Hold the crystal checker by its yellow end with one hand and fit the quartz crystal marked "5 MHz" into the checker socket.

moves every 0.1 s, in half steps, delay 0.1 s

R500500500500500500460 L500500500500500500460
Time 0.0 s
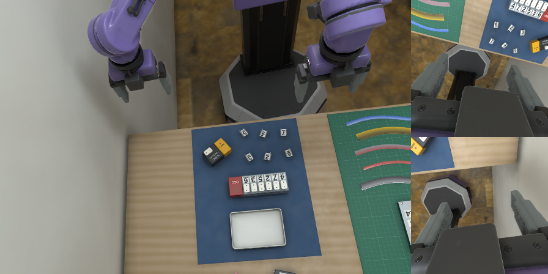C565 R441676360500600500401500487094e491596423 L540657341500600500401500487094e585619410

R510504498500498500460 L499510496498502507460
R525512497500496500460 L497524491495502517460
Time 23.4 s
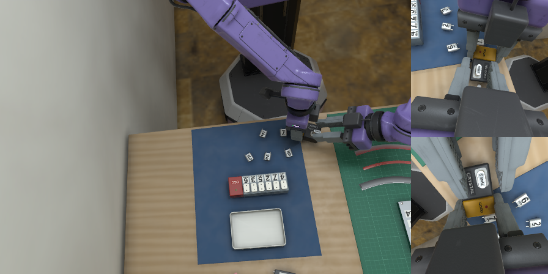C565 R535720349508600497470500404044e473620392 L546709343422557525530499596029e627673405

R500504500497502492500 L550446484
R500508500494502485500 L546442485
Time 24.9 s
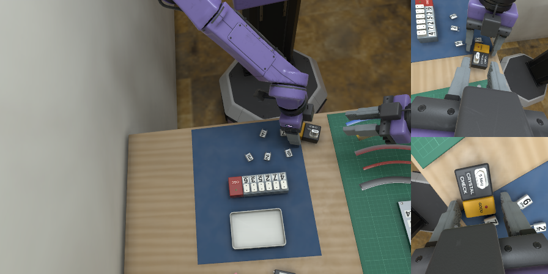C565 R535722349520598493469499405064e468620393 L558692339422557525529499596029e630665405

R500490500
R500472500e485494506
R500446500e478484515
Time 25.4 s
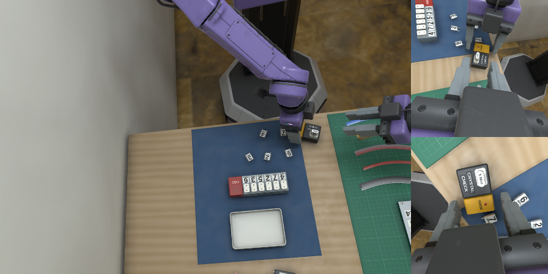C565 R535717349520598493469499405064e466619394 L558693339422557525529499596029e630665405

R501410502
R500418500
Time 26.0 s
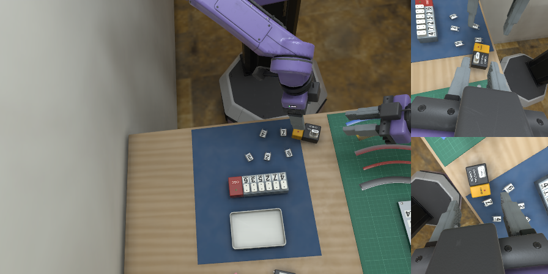C565 R535696350520598493469499405064e462611401 L558692339422557525529499596029e630665405

hold
hold
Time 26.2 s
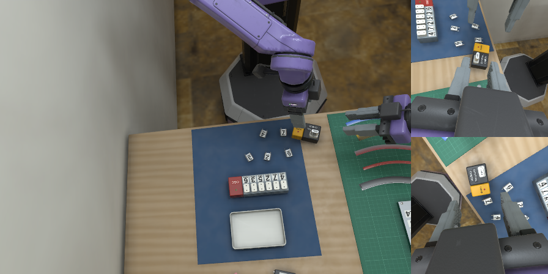C565 R535695350520598493469499405064e462611401 L558692339422557525529499596029e630665405

hold
hold
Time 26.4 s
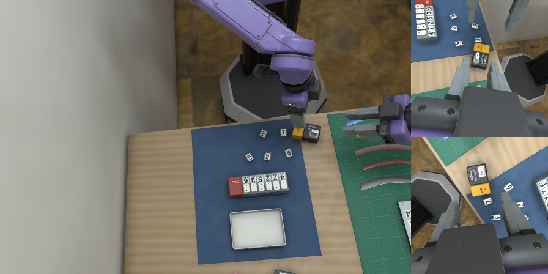C565 R535695350520598493469499405064e462611401 L558693339422557525529499596029e630665405

hold
hold
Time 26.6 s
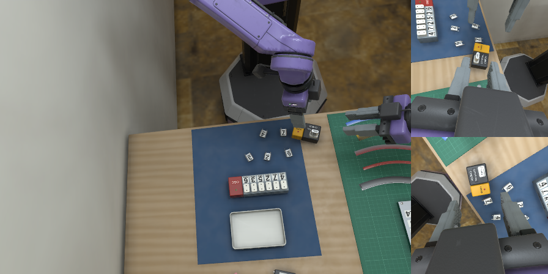C565 R535695350520598493469499405064e462611401 L558692339422557525529499596029e630665405

hold
hold
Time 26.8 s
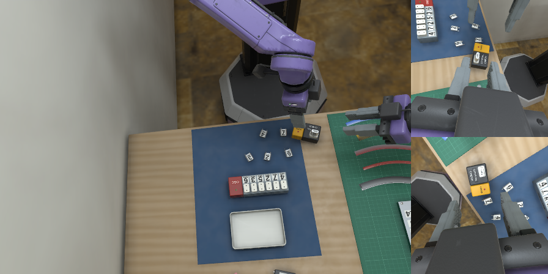C565 R535695350520598493469499405064e462611401 L558692339422557525529499596029e630665405

hold
hold
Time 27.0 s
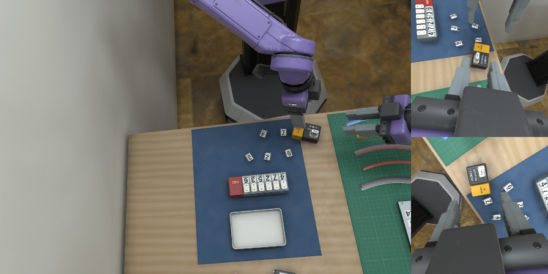C565 R535695350520598493469499405064e462611401 L558692339422557525529499596029e630665405

done
